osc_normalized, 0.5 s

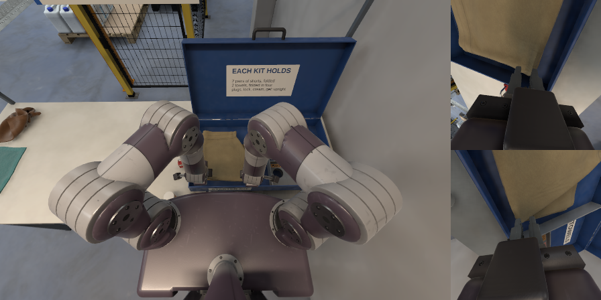R 286 -117 895, 34 -12 -93, 94 -2 34, 17. L 297 98 896, 36 1 -93, -93 2 -36, 21. Base. Head 0 62. Camera 4 0 1666, 47 0 -88, 0 -100 0

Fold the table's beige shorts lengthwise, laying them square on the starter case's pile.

[0.092, -0.011, -0.049, 0.117, 0.376, 0.035, 0.78, 0.092, 0.001, -0.044, -0.014, 0.372, 0.000, 0.83, 0.000, 0.000, 0.000, 0.000, 0.000]
